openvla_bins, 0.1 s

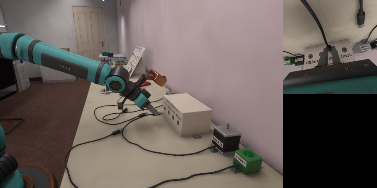R 62 80 728, 69 62 38, -23 -31 92, 14. Camera 369, -1 -95 -32

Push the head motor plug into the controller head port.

128 128 129 128 128 128 1
